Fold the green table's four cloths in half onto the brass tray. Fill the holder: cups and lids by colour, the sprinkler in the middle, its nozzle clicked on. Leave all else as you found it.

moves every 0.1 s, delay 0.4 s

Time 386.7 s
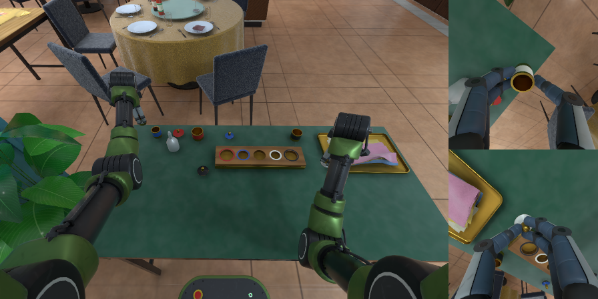C553 R596655356500600500433500425000t500491644i512509647m488504645e566653277 L406660417500600500454500589027t500523645i512479647m488478646e431620317 E500552

L563497492500509499500
L563498491500509499500
L562499491500510499500
L562499491500510500500
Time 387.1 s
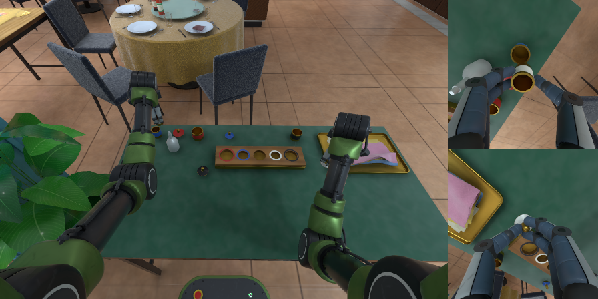C553 R596655356500600500433500425000t500491644i512509647m488504645e566653277 L427658414499600500464500593027t500523645i512479647m488478646e440625314 E500552

L562500491500510500500
L563499490500510500500
L562499490500510499500
L562499489500510499500
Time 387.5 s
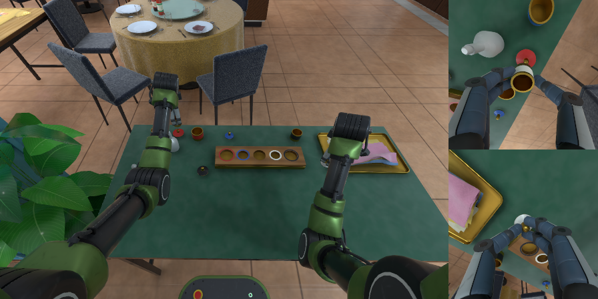C553 R596655356500600500433500425000t500491644i512509647m488504645e566653277 L449658412500600500474500597027t500523645i512479647m488478646e449627312 E500552

L562499488500511499500
L562499486500511500500
L561499484500511500500
L560500481500510500500
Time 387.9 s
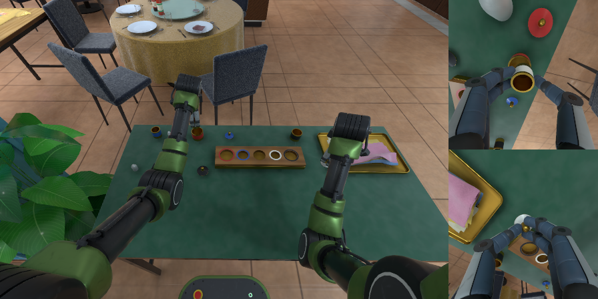C553 R596655356500600500433500425000t500491644i512509647m488504645e566653277 L467658410499600500484500599027t500523645i512479647m488478646e458628310 E500552

L558500478500510499500
L557500475500510499500
L556500473500511499500
L556500471500511500500
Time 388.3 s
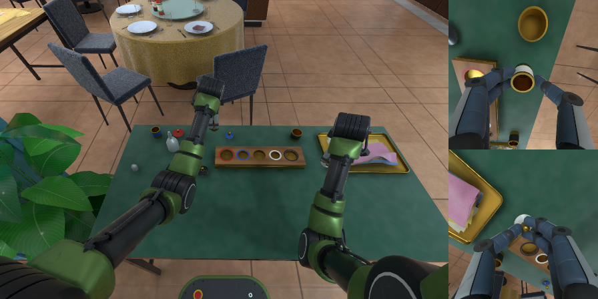C553 R596655356500600500433500425000t500491644i512509647m488504645e566653277 L491658405499600500498500600027t500523645i512479647m488478646e467628309 E500552

L556501470500510500500
L555501470500510500500
L555502470500510500500
L555503470500511499500
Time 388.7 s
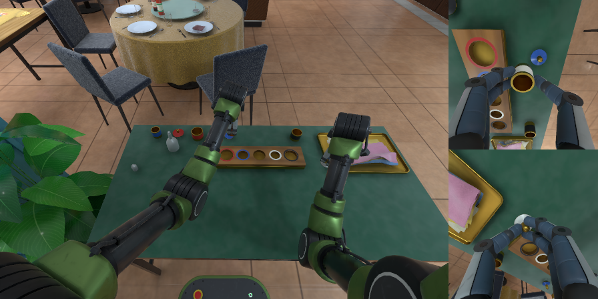C553 R596655356500600500433500425000t500491644i512509647m488504645e566653277 L511658398500600500510500599027t500523645i512479647m488478646e475628305 E500552

L554504470500511499500
L550506470500510499500
L544508472500509500500
L534507478500507500500
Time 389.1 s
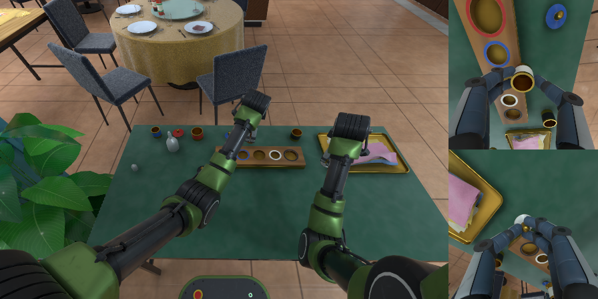C553 R596655356500600500433500425000t500491644i512509647m488504645e565653277 L530659388499600500522500597027t500523645i512479647m488478646e482628301 E500552

L524505484
L512502491500502499500
L505500495500501499500
hold
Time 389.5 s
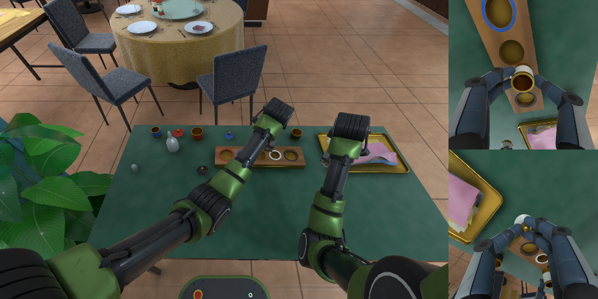C553 R596655356500600500433500425000t500491644i512509647m488504645e565653278 L547661379500600500534500594027t500523645i512479647m488478646e489628296 E500552

hold
hold
hold
hold
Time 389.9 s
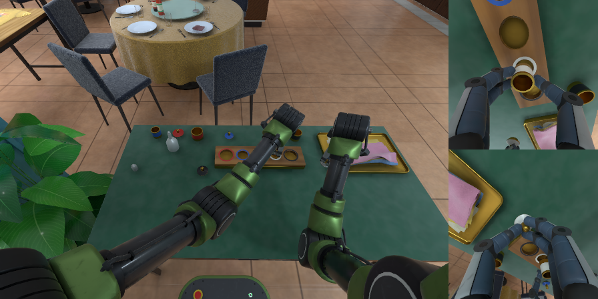C553 R596655356500600500433500425000t500491644i512509647m488504645e565653278 L554663375500600500537500593027t500523645i512479647m488478646e492627295 E500552

L498499500
hold
L498499500
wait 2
L499499500
L499501501
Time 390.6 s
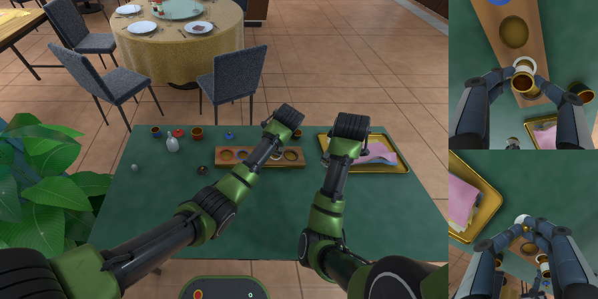C553 R596655356500600500433500425000t500491644i512509647m488504645e565653278 L554663375500600500538500593027t500523645i512479647m488478646e492627295 E500552

L499503501
L499504501
L499505500
L499505499
L499506499
L499506499
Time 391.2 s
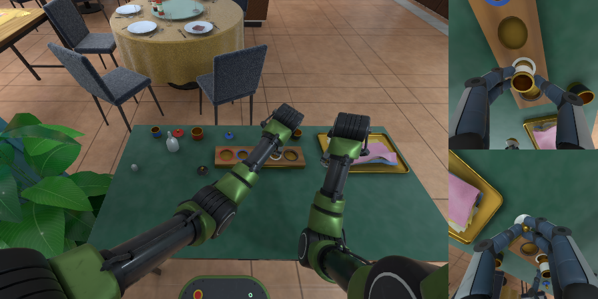C553 R596655356500600500433500425000t500491644i512509647m488504645e565653278 L554663376500600500538500593027t500523645i512479647m488478646e492627295 E500552

L499506499
L499505499
L499505499
L499505499
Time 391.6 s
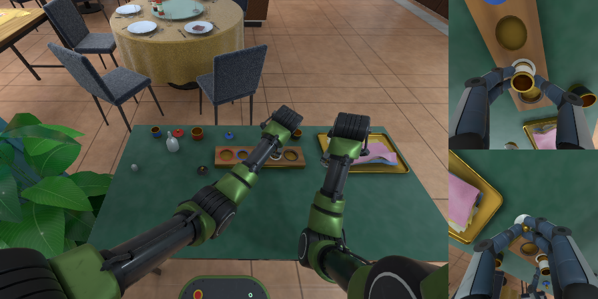C553 R596655356500600500433500425000t500491644i512509647m488504645e565653278 L554665376500600500538500593027t500523645i512479647m488478646e492627295 E500552

L499505499
L499505499
L499505499
hold
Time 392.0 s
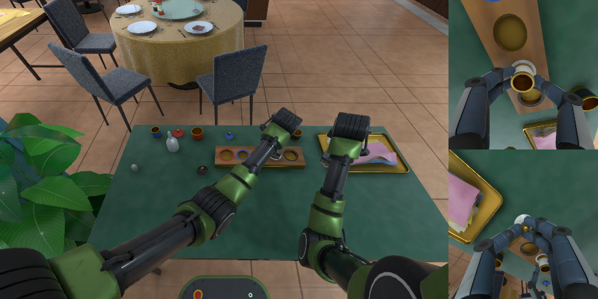C553 R596655356500600500433500425000t500491644i512509647m488504645e565653278 L554668376500600500538500593027t500523645i512479647m488478646e491627295 E500552

hold
L499499499
hold
hold
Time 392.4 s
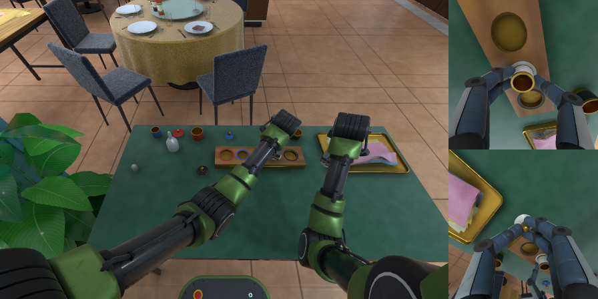C553 R596655356500600500433500425000t500491644i512509647m488504645e565653278 L554669376500600500538500593027t500523645i512479646m488478646e491628295 E500552

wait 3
L499499498t500495499i500505499m500505499
Lt500499500i500501500m500501500
Lt500501500i500499500m500499500
Lt500502500i500497500m500497500
Lt500503500i500496500m500496500
Lt500507500i500491500m500492500
Lt500509500i500490500m500491500
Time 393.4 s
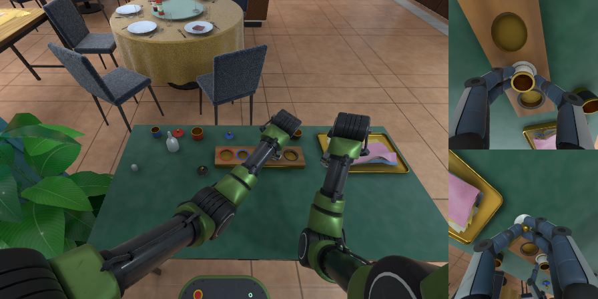C553 R596655356500600500433500425000t500491644i512509647m488504645e565653278 L554669376500600500538500593029t500525645i512479647m488478647e491628295 E500552

Lt500506500
Li500496500
hold
hold
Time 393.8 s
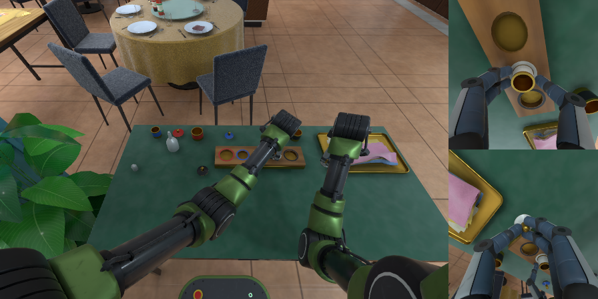C553 R596655356500600500433500425000t500491644i512509647m488504645e565653278 L554670376500600500538500593037t500528645i512474647m488474647e491628295 E500552

hold
L499488499t500504500i500496500m500496500
L498475500
L490463504500496500500
L480458508500492500500
R499499500 L465463513500490500500
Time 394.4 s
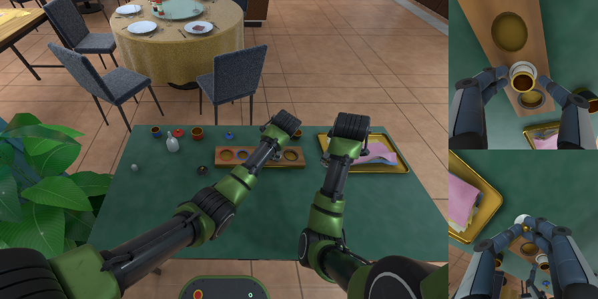C553 R596655356500600500433500425000t500491644i512509647m488504645e565653278 L554669376500600500538500593050t500534645i512467647m488467647e491628295 E500552

R499499501 L452472517500489500500
L443481519500489500500
R499499501 L440486519500490500500
R499499501 L439490518500490501500
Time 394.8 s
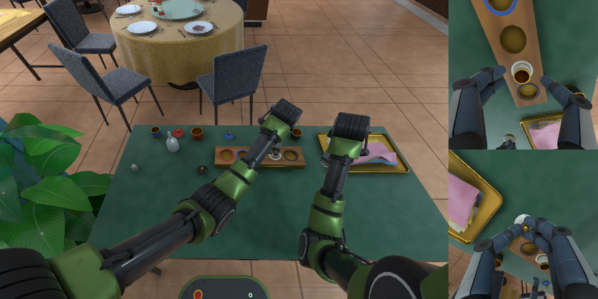C553 R596655356500600500433500425000t500491644i512509647m488504645e565653278 L550658378500600500533500594057t500537645i512464647m488463647e491626296 E500552

R499499501500499500500 L439492517500490501500
R497498502498498501500 L438493518500489501500
R495498503497497501500 L438494517500489500500
R491498505497496502500 L438496517500489500500
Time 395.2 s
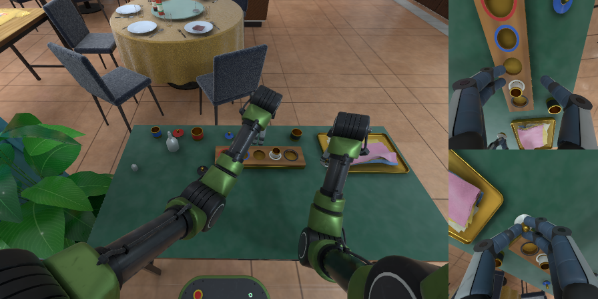C553 R596655356500600500433500425000t500491644i512509647m488504645e566652278 L534652383501600500522499598057t500537645i512464647m488463647e485628299 E500552

R488497506497495502500 L438497517500489500500
R485497507496495502500 L438496517500489500500
R483497508496495502500 L438496516500489500500
R481497509496495502500 L437497516500490501500
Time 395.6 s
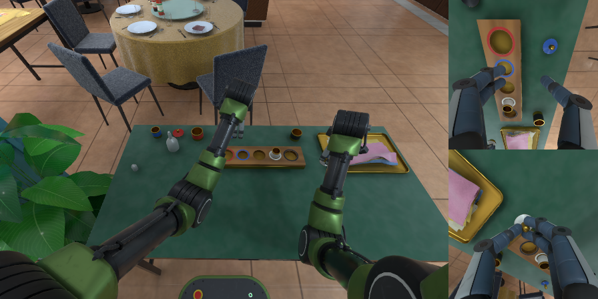C553 R595655358499600498435498424000t500491644i512509647m488504645e566652279 L511649390500600500508500600057t500537645i512464647m488463647e476630302 E500552

R479497509497495502500 L437498515500490501500
R478498509497496502500 L437498514500489501500
R476498510497495502500 L437498513500489500500
R476498511497494502500 L437498513500489500500
